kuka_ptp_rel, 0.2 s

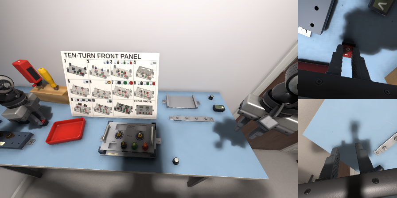R joints 73 84 -74 134 -92 91 88, 302 -310 133, 0 -1 -100, 62 78 0, 31. L joints 99 76 -121 85 -86 68 107, 407 492 34, 0 0 -100, 99 16 0, 17. Torso joints 443. Base. Head 0 46. Camera 121 0 468, 70 0 -72, 0 -100 0

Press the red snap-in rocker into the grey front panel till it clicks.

R: PTP_REL {A1 0.45, A2 -1.98, A3 0.63, A4 -3.53, A5 0.30, A6 1.05, A7 -5.15}
R: GRIP(33.6)
L: PTP_REL {A1 2.37, A2 1.33, A3 1.42, A4 1.53, A5 -0.64, A6 3.69, A7 -3.85}
L: GRIP(0.0)
